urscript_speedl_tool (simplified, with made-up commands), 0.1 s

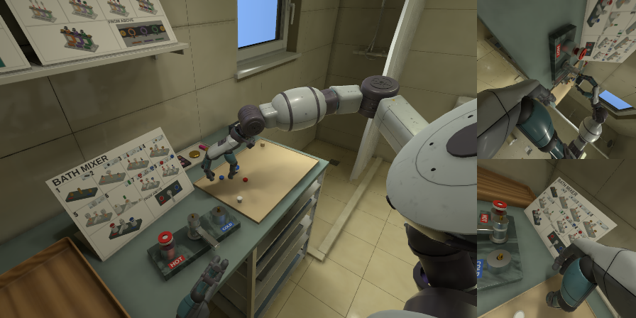R -76 582 752, 1 100 1, -100 1 4, 51, tips 21 22 153, 34 93 155, 9 94 154. L -59 532 334, 51 -52 68, 4 -78 -63, 119, tips 21 14 152, 30 -130 154, 6 -130 154. Base. Camera 1504, -1 56 83, 100 1 0

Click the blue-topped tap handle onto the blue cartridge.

right: speedl(in_tool([-0.216, -0.093, 0.050, -0.03, 0.00, 0.10]), a=5)
right: rq_move(145)
right: set_thumb([0.000, 0.000, 0.000])
right: set_index([0.000, 0.000, 0.000])
right: set_middle([0.000, 0.000, 0.000])
left: speedl(in_tool([0.000, 0.000, 0.000, 0.00, 0.00, 0.00]), a=5)
left: rq_move(0)
left: set_thumb([0.000, 0.000, 0.000])
left: set_index([0.000, 0.000, 0.000])
left: set_middle([0.000, 0.000, 0.000])
set_base([0.000, 0.000, 0.00])
